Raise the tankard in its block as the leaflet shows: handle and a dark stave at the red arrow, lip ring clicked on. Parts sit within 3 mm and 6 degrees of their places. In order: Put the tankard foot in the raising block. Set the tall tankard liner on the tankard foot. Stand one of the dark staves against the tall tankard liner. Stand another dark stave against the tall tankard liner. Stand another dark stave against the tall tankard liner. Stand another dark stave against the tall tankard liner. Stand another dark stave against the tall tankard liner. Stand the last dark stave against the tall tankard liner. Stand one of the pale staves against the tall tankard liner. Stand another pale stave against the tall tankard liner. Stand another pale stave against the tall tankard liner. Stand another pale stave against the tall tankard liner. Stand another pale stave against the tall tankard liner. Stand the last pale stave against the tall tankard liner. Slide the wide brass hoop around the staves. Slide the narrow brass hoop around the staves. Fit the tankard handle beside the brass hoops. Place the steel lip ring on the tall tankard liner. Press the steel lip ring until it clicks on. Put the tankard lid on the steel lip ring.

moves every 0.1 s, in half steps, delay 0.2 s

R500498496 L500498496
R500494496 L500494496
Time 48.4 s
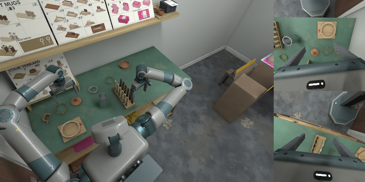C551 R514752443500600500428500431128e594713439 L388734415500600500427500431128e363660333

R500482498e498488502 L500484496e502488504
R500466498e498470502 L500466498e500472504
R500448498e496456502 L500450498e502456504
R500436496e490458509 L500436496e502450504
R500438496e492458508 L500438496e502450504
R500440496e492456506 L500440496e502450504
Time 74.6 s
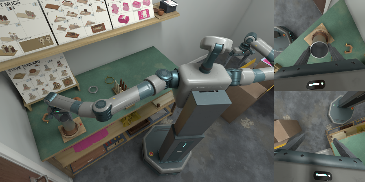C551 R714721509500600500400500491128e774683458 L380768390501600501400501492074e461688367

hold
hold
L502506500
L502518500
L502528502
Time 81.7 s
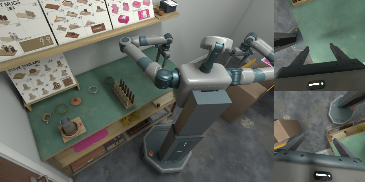C551 R714722510500600500400500490128e774683457 L562744526491599496459500591094e485685513

B475525510
B467533514
B460540517
B455545518
B452547520
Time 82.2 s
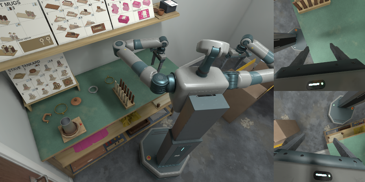C551 R698722499500600500401500487128e760683449 L545744509491599495455500589094e468685493

B451548520
B451547520
B454545519
B458541518
B464536516
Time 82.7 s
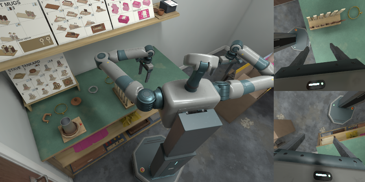C551 R671722477500600500402500480128e737683432 L518744477492600495449500586094e443685456

B471529512
B479521509
B488512505
hold
hold
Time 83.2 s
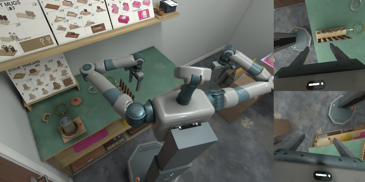C551 R656721465500600500403500476128e723683423 L503744458492600495446500584094e429685434

hold
hold
hold
hold
hold
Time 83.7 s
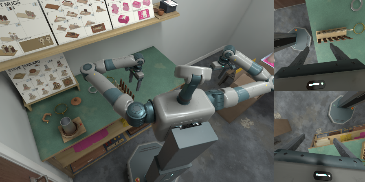C551 R657722465500600500403500476128e724683422 L504744459492599494446500584094e429685434

hold
hold
hold
hold
hold
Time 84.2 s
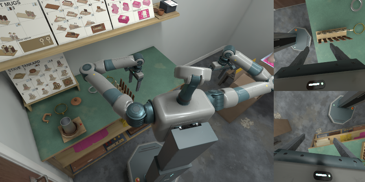C551 R657722465500600500403500476128e724683422 L504744458492599494446500584094e429685434

R498502496 L498502496
R498514498e498520506 L498514498e502518502
R500532498e498536504 L500534498e502534502
R500550498e498552504 L500550498e500552502
R500558498e500554500 L500560498e500558500
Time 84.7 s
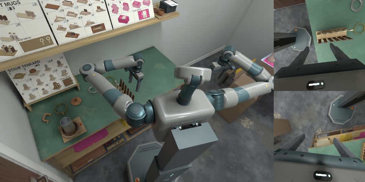C551 R656724465500600500403500476128e724685422 L504746458492599494446500584094e429687434

R498558496e500554500 L498558498e500560500
R498550496e498556504 L498550496e500554500
R498534496e497558512 L498534496e500542500
hold
hold
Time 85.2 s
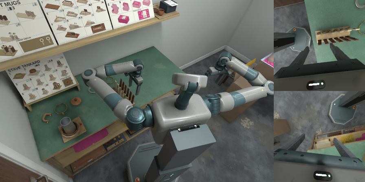C551 R656736465500600500403500476128e724696421 L504758458492599494446500584094e429699434

hold
hold
hold
hold
L498520500500500500460
L498540500500500500460
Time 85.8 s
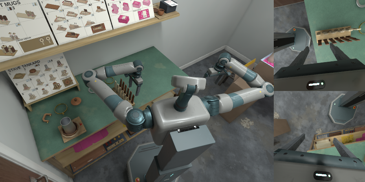C551 R656737465500600500403500476128e724698422 L504759458492600494446500584094e429700434

L498558500500500500460
L498558498
L498540498
hold
hold
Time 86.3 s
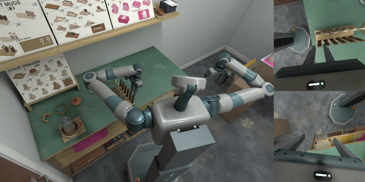C551 R656737465500600500403500476128e724698422 L503769459492599494446500584033e429707434

hold
L496510496
L496524496
L494536494
L494540494502500500500
L494538494
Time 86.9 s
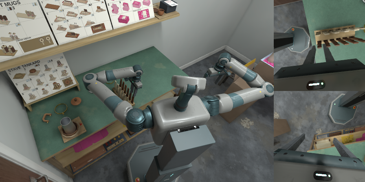C551 R657737465500600500403500476128e724698422 L503772458492599494446500584033e429709433

L496534494
L498522496
L498510498
hold
hold
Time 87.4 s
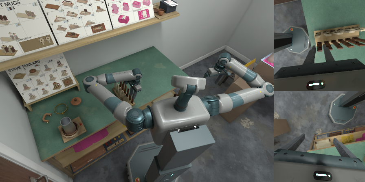C551 R656737465500600500403500476128e724698422 L502779458492600495446500584033e428713432

L498498498500500500466
hold
hold
L500500496
hold
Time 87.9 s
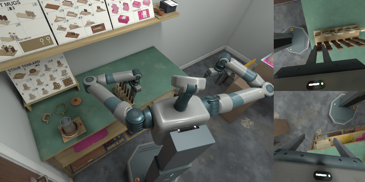C551 R657737465500600500403500476128e724698422 L502779458491600495446500584021e428713432

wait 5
L498500498
hold
hold
L498480498
L498456498
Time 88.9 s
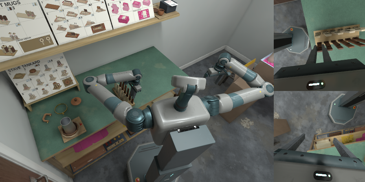C551 R657737465500600500403500476128e724698422 L502779458492600495446500584021e428713432

L498418498
L498388496
L498362496e502410506
L496346494500498500500
L485336491500488500500
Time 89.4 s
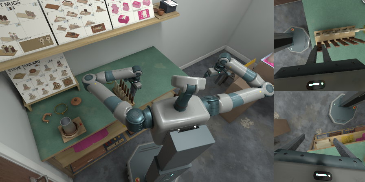C551 R656737465500600500403500476128e724698422 L502765458492600495446499584021e428703433

L469338480502474500500e482394467
L436366463504448500500e456380420
L405406447506422502500e431388378
L384460434508402502500e414434353
L376502429508392500500
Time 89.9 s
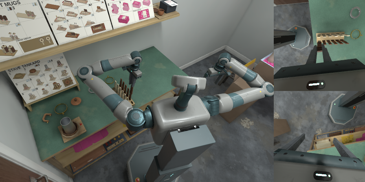C551 R657737465500600500403500476128e724698422 L496733455492600496430498572021e421678421

L372532427508390500500
L372542431508390500500
L372544429506390502500
L374544429506390502500
L374544427504390502500
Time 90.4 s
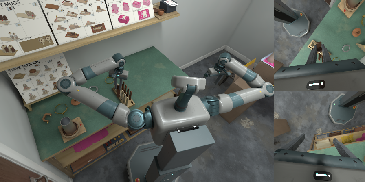C551 R656737465500600500403500476128e724698422 L469735440496600498400496499021e404682387

L374544429506390500500
L374544429504390500500
L374544429504390500500
L374544429504390500500
L374544429504390500500
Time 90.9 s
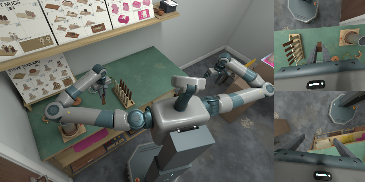C551 R656737465500600500403500476128e724698422 L441745425498600499433498425021e399695352

L374542431504390500500
L374542431502390498500
L374542433502392498500e529526410
L378544433500398498500e528526422
L395546442500418500500
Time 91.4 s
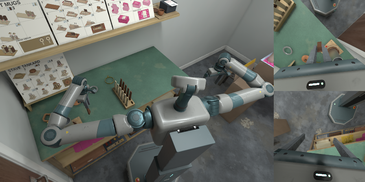C551 R656737465500600500403500476128e724698422 L414754411501600500510500401021e404702325

L415548451500442500500
L440548463500470502500
L458542472
L477528483
hold
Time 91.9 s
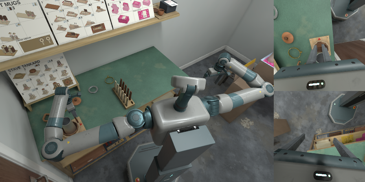C551 R656737465500600500403500476128e724698422 L394765399502600501556499417021e408705315

hold
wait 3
L502496500
L504496500
hold
hold
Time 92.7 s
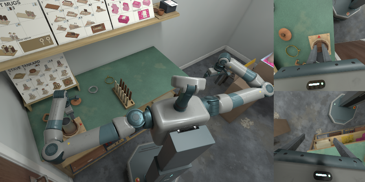C551 R656737465500600500403500476128e724698423 L392768398502600501556500417021e408705314

hold
L498506496502500498500
L494514492502498496500
L491518490
L494518492502500498500
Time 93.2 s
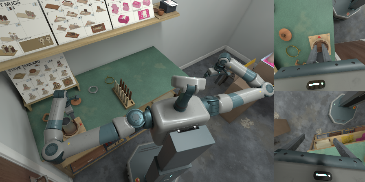C551 R656737465500600500403500476128e724698423 L392769398503600501557500418021e408705314

L498518496
L500518496
L502520498
L502518498e500510502
L502512498e500506500
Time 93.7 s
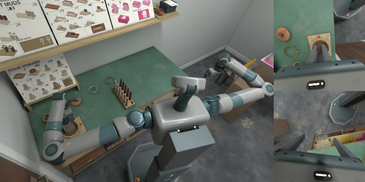C551 R656737465500600500403500476128e724698423 L391773397504600502557500418021e409705313

L500504498e500504500
L500500498
hold
hold
L500500498500500500510
L500500498500500500508
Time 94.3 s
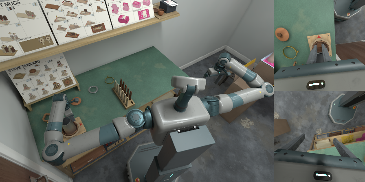C551 R656737465500600500403500476128e723699423 L391775397504600502557500418021e409706313

hold
hold
L502492498
L502482498
L502462500
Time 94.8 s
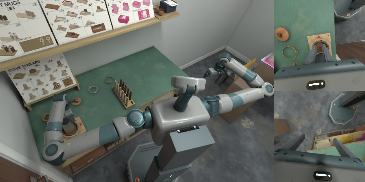C551 R656737465500600500403500476128e723699423 L391775397504600502557499418029e409706313

L502442500
L521428511500502502500
L554428529500504502500
L591438553500510502500e480494545
L622450571500512502500e472488570
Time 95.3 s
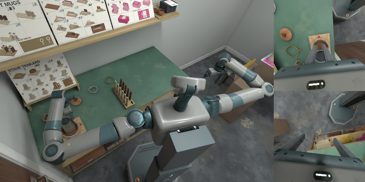C551 R656736465500600500403500476128e723699423 L394763399503600502556500417029e408705314

L639458580498516504500e467482590
L647462584498516504500
L649462584498516502500
L649462584500516502500
L649462584500516502500
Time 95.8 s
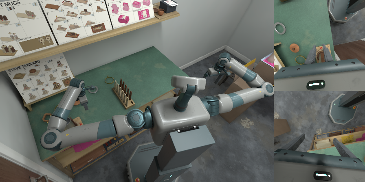C551 R656737465500600500403500476128e724698423 L422754416500600501547501412029e401701334

L649462586500516502500
L647462584500514500500e504446684
L643464582500514500500e518442683
L622468569500512500500
L595476551500510500500
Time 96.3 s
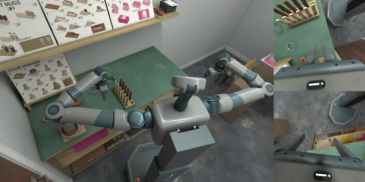C551 R656737465500600500403500476128e724698423 L453746434497600501537502407029e399690370

L560484531
hold
L508496504
hold
hold
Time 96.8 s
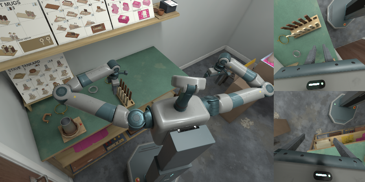C551 R656737465500600500403500476128e724698422 L466743441497600501533502405029e403685387

hold
hold
hold
L498500496
hold
hold
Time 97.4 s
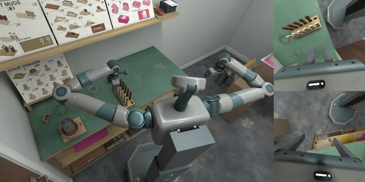C551 R656737465500600500403500476128e724698422 L466743442497600501533502405029e403685387

hold
hold
B500499503
B500496513
B501492528
B502488544
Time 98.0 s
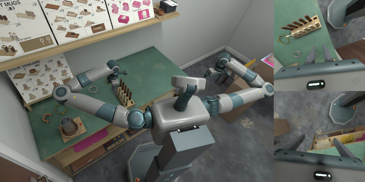C551 R656737466500600500403500475128e723698424 L466743441497600501533502406029e403685385

B503484556
B503481566
B504479572
B504479577
B504479577
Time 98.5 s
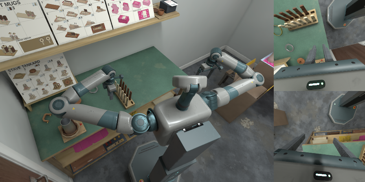C551 R641737483500600500409500458128e714698458 L459743424497600500550502413029e409685355

B503479574
B503481567
B503484559
B502487546
B501491532
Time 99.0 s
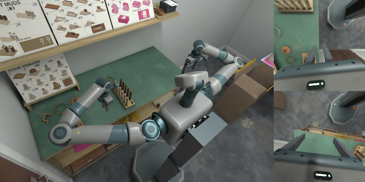C551 R616737503500600500423500436128e693698496 L455743399497600500570502429029e423685320

B501495516
hold
hold
L509504512500502500504
L520510531500504500500
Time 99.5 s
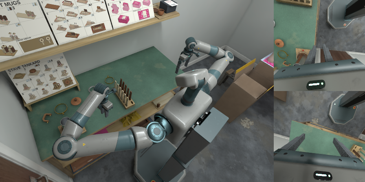C551 R607737507500600500428500430128e687698504 L455743391497600500576502435029e428685312

L538522566498508502500
L553530593498510502500
L560534605498510502500
L558532599498510502500e496474636
L555530593500510500500e515424623
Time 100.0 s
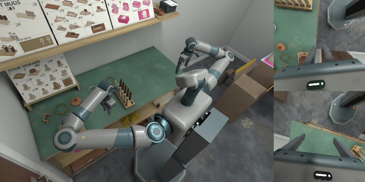C551 R607737507500600500428500430128e687698504 L461747403496600498573502431033e424684332

L558532599500512502500e540374638
L564536613500512502500e561362659
L569540626498514502500e570400676
L574542634498514502500e568454679
L574544638498514502500e564500671
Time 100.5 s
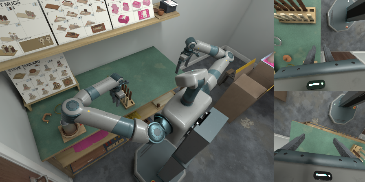C551 R607737507500600500428500430128e687698504 L474755426494600497566501425033e433663365

L576546636500514502500e565526663
L573544630500514502500e568538648
L571542622500514500500e569542632
L558532601500512500500
L542524574
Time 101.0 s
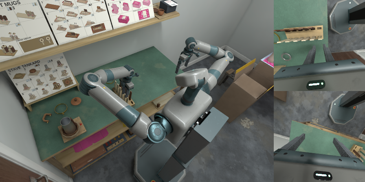C551 R607737507500600500428500430128e687698504 L490765455492600494558500419033e448666400

L524512541502504500500
hold
hold
hold
hold
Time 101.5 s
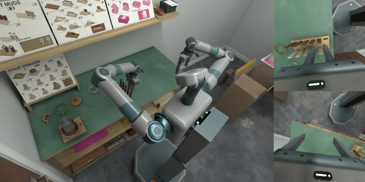C551 R607737507500600500428500430128e687698504 L497769468492599494555499416033e454670409

L500510498
L500524498
L498538496
L498542494
L496540494
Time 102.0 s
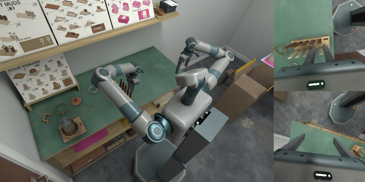C551 R608737507500600500428500430128e687698504 L497772468492600494555500416033e454672410

L498534494502502500500
L498520496
hold
hold
hold
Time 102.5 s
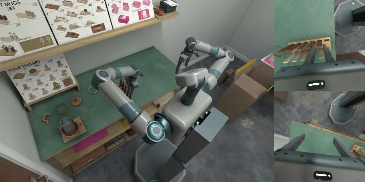C551 R607737507500600500428500430128e687698504 L497779468492600495554500416033e453676410

L500500498500500500467
hold
hold
hold
hold
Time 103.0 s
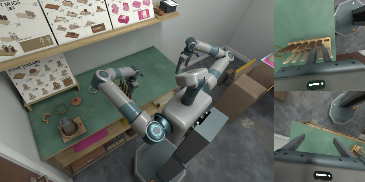C551 R607737507500600500428500430128e687698504 L497779468492600495554500416021e453677410

hold
L500482496
L500462496
L500430496e505456488
L502406496
L502382496
L498370492500502500500
L478366471500512500500
